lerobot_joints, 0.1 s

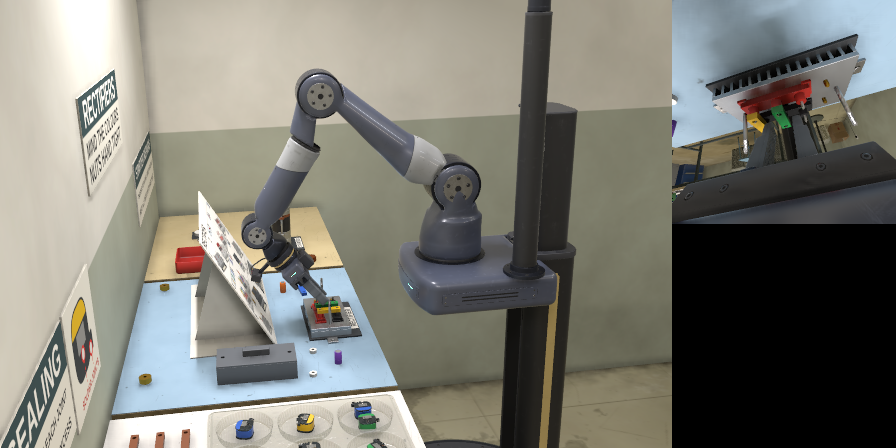R joints 3 59 90 -1 71 -1, 366 -17 73, -63 1 -77, -1 -100 0, 25. Torso joints 581. Base. Camera 562 1568 771, -14 -94 -31, -99 15 -2
{"j1.pos": 2.5, "j2.pos": 59.0, "j3.pos": 89.5, "j4.pos": -1.1, "j5.pos": 70.7, "j6.pos": -1.2, "grip.pos": 23, "t1.pos": 580.5, "forward.pos": 0.0, "left.pos": 0.0, "turn_left.pos": 0.0}

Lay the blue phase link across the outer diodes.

{"j1.pos": 5.7, "j2.pos": 56.4, "j3.pos": 90.2, "j4.pos": 0.6, "j5.pos": 70.2, "j6.pos": 0.4, "grip.pos": 29, "t1.pos": 580.5, "forward.pos": -0.1, "left.pos": 0.1, "turn_left.pos": 0.0}
